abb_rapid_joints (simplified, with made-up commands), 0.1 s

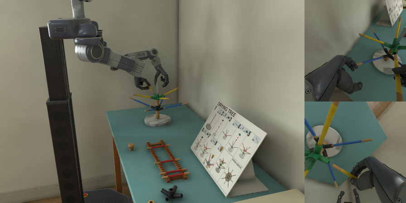R joints -40 68 -74 47 44 -65 -96, 424 320 218, 82 28 -50, -55 17 -81, 6, tips 15 36 124, 24 56 125, 6 56 125, -10 43 56, -22 42 51. L joints 56 58 -53 52 73 -86 -39, 522 396 203, -31 -19 -93, -86 48 19, 43, tips 15 -18 125, 24 -76 125, 6 -76 125, -10 -40 66, -21 -39 60. Torso joints 690. Base. Camera 158 -1484 718, 15 94 -32, 99 -17 -3
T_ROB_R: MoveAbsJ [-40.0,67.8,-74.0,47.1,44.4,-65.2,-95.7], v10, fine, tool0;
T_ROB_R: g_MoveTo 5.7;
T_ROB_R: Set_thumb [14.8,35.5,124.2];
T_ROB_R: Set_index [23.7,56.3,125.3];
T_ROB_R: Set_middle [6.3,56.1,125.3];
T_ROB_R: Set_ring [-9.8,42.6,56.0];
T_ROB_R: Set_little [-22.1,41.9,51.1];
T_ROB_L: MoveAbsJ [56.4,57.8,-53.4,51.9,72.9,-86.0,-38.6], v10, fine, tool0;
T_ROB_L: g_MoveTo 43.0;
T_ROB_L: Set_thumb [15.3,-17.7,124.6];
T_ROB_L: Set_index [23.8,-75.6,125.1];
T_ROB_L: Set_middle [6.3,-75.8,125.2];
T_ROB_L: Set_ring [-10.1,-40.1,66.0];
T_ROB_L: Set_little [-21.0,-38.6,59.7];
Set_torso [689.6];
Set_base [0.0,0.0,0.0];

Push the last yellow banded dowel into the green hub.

T_ROB_R: MoveAbsJ [-39.5,67.7,-74.6,47.1,45.1,-64.8,-96.1], v50, fine, tool0;
T_ROB_R: g_MoveTo 0.0;
T_ROB_R: Set_thumb [15.3,45.5,121.2];
T_ROB_R: Set_index [22.8,51.8,123.7];
T_ROB_R: Set_middle [5.8,52.1,123.4];
T_ROB_R: Set_ring [-10.0,42.0,56.5];
T_ROB_R: Set_little [-21.8,41.9,51.1];
T_ROB_L: g_MoveTo 42.8;
T_ROB_L: Set_thumb [15.3,-17.8,124.6];
T_ROB_L: Set_index [23.7,-75.7,125.1];
T_ROB_L: Set_middle [6.3,-75.9,125.1];
T_ROB_L: Set_ring [-10.1,-40.1,66.2];
T_ROB_L: Set_little [-21.4,-38.7,59.0];
Set_base [0.1,0.0,0.0];
